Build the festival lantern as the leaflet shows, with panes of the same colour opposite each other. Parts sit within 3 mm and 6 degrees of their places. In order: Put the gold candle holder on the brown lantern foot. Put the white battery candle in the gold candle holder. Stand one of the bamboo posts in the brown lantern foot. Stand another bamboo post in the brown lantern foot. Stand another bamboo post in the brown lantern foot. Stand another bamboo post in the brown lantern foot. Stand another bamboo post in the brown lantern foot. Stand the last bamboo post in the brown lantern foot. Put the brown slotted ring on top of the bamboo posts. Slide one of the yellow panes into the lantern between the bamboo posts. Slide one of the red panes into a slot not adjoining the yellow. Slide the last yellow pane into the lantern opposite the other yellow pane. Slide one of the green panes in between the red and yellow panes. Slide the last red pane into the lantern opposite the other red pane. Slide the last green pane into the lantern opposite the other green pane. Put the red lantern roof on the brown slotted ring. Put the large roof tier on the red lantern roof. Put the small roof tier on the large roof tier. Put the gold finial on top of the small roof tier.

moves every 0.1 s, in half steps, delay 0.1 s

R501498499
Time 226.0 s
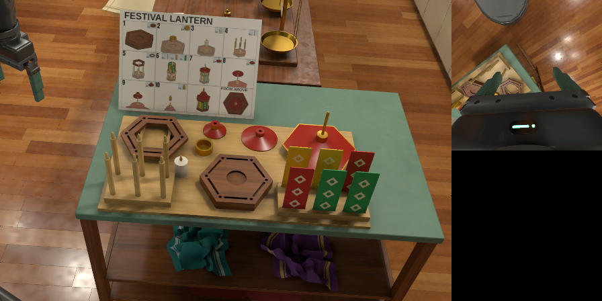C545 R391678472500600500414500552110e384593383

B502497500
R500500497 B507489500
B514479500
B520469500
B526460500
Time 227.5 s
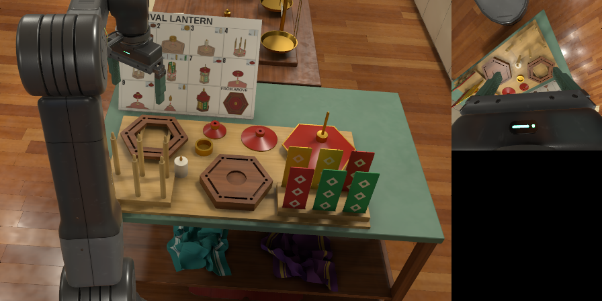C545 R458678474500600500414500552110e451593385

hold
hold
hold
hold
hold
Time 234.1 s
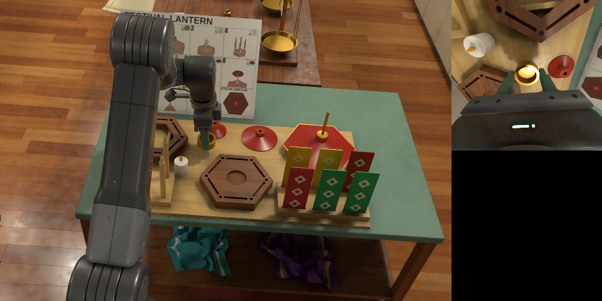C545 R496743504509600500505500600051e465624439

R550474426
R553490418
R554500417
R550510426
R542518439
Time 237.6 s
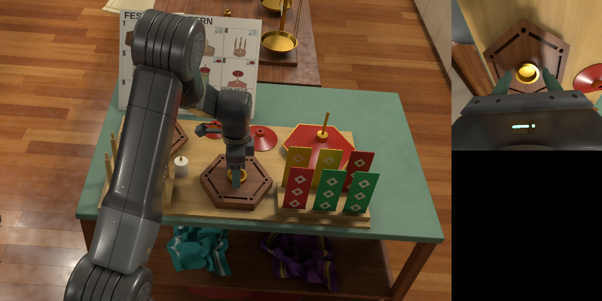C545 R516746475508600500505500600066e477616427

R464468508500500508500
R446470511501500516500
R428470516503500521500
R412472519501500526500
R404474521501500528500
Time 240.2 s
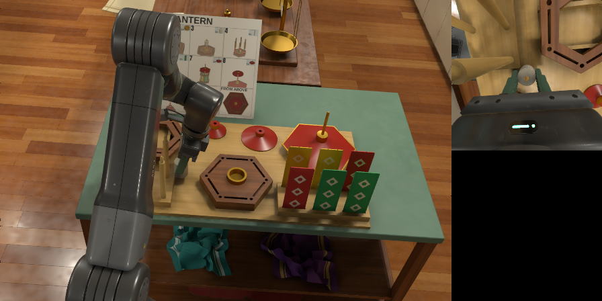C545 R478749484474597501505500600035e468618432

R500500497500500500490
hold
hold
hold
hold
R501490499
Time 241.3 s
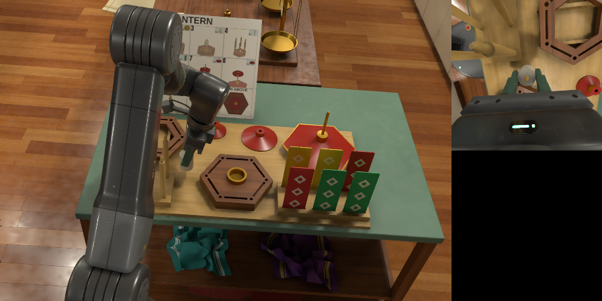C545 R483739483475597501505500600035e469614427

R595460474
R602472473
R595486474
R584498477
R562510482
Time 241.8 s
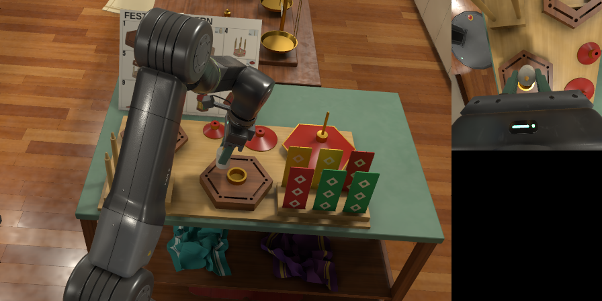C545 R510731476474597501505500600035e482613421

R539516490
R516516494
R504512496500500500500
R500506497
hold
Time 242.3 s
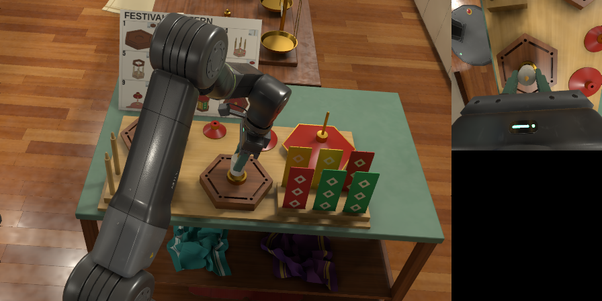C545 R515735475474597501505500600035e486615422

hold
R499500499
hold
hold
R497500500
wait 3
R500504500
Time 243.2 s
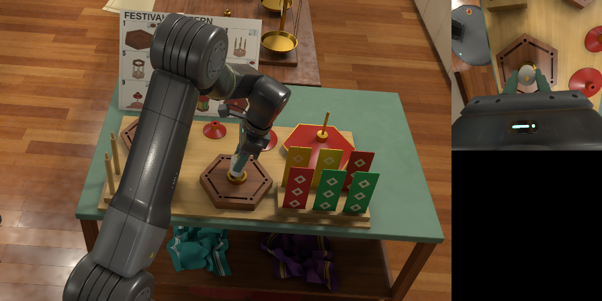C545 R515736475474597501505500600035e486615422

R500508500
R500514500
R499518499
R499520499
R499520499
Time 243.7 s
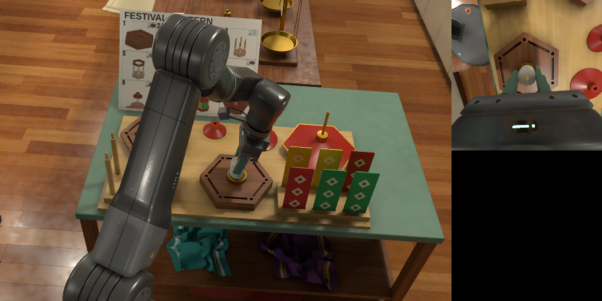C545 R515739475474597501505500600035e487617424

R499516499
R499512499
hold
hold
R499502499500500500515
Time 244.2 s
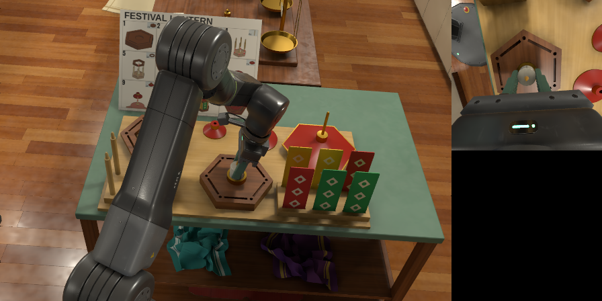C545 R515742475474597501505500600035e488618426

hold
hold
hold
hold
hold
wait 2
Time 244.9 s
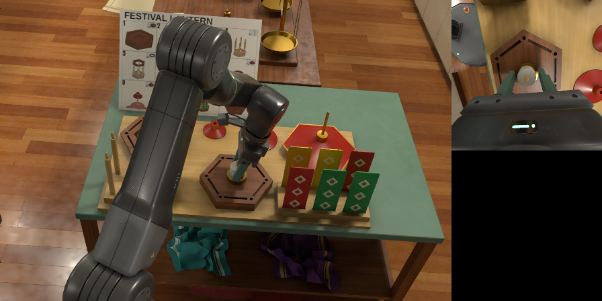C545 R515743475474597501505500600050e488619426

hold
hold
R500496497
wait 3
R500488500
R500476500
R499462499
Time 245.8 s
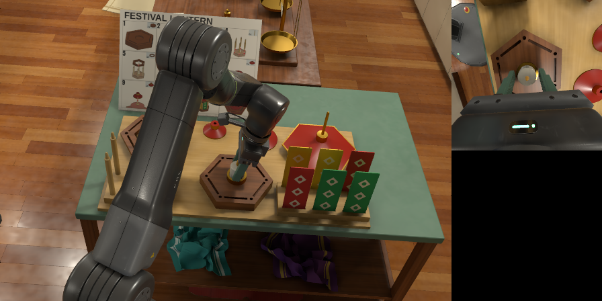C545 R515742475474597501505500600050e487618426

R497454497
R493450498
R486450499500500497484
R470454500500500494500
R452458500500500492500
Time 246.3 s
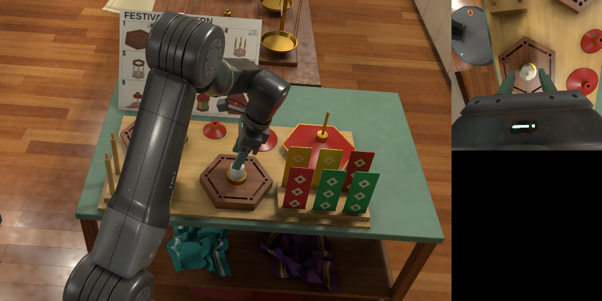C545 R514730475475597501505500600050e484613420

R432456502498500489500
R418454501498500486500
R409454500499500484500
R408454502501500486500
R408456502499500484500
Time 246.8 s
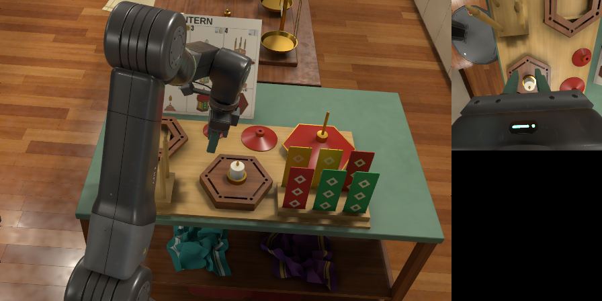C545 R495719476486599500505500600034e469604411

R409460500499500484500
R418470501499500487500
R432480499499500490500
R452496500
R470508500
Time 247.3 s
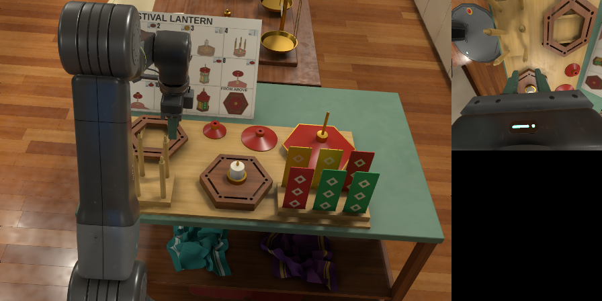C545 R473710476499600500505500600034e456599402

R487514498500500500500
R496510498
R500504500
R501502499
hold
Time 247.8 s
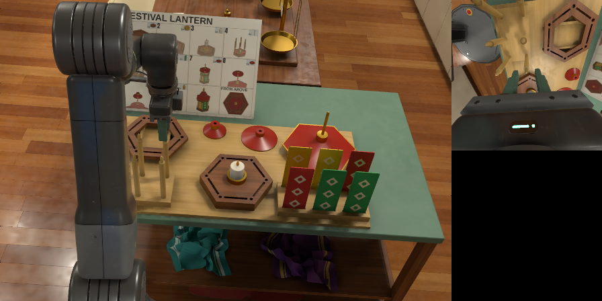C545 R469712477500600500505500600034e454599403

hold
hold
R500512497
R500526497
R500538497
R502542496
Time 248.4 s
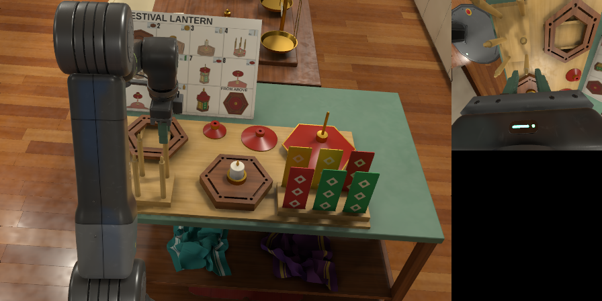C545 R469715476500600500505500600034e454600405

R502540496
R500532497500500500466
R500520497
R500510497
hold
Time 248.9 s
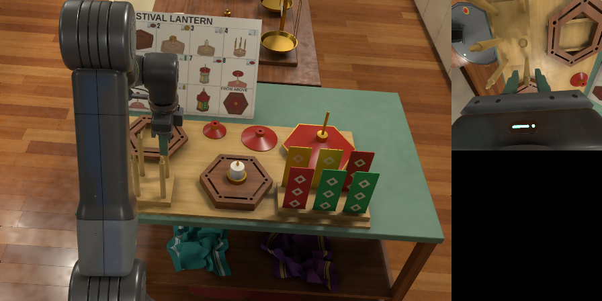C545 R469724476500600500505500600034e454602410

hold
hold
hold
hold
R501488499
R501476499
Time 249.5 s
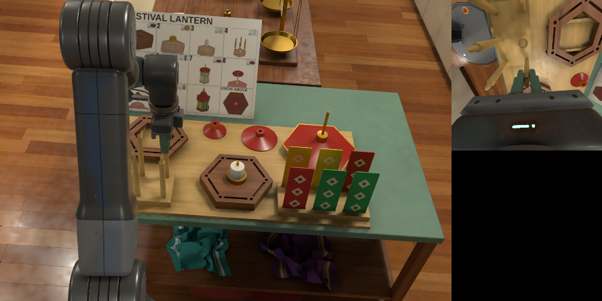C545 R469725476500600500505500600013e454603411

R500464497
R502456496
R507456493
R519464488
R537474478
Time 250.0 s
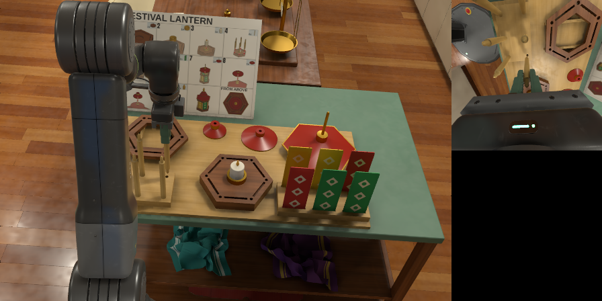C545 R470715476500600500505500600013e454600405

R554482468
R572488457
R584492450
R590494447
R592496450
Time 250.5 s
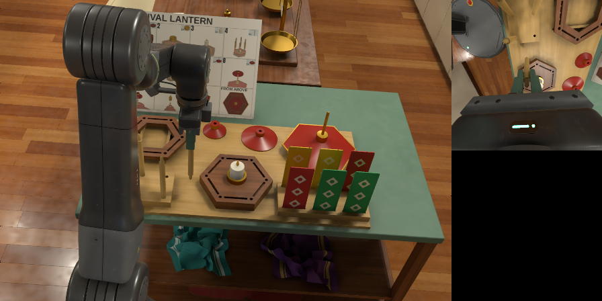C545 R488711466499600500505500600013e460597398

R597496459
R599496470
R598494493
R596494514
R591494537
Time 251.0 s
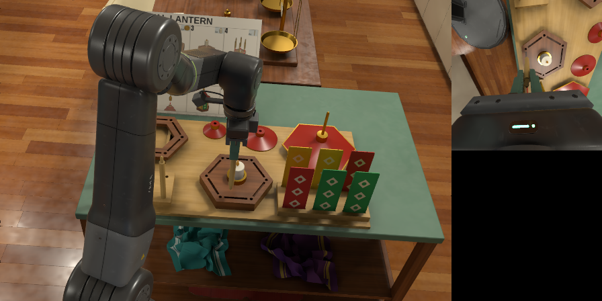C545 R514710459499600500505500600013e469598397

R585498550
R573504555
R558510550
R539516535
R523520520
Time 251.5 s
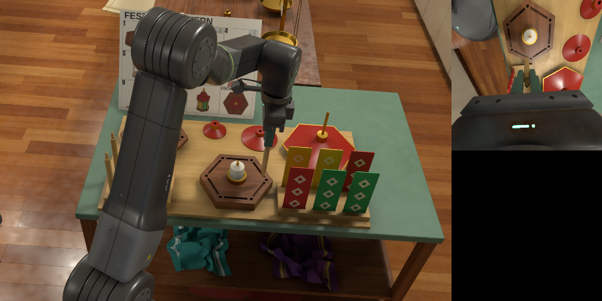C545 R533712472500600499505501600013e481606410

R511516509
R503512503
hold
R499502499
hold
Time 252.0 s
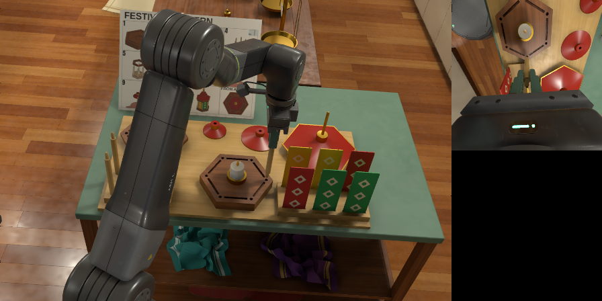C545 R535715474500600500505500600013e484609414

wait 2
R499504499
R500510500
R500516500
R499520499
R499524499
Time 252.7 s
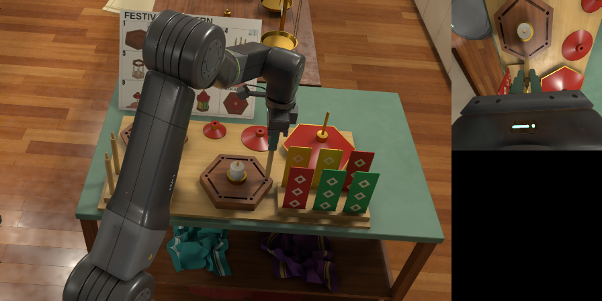C545 R536718474500600500505500600013e484610415

R499522499
R499518499
R499512499
R499506499
hold
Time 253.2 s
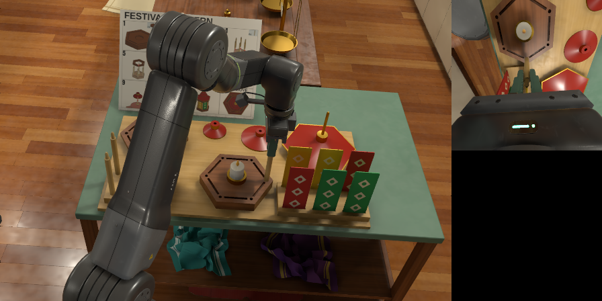C545 R536723474500600500505500600013e485611417

hold
R499502499500500500521
hold
hold
hold
hold
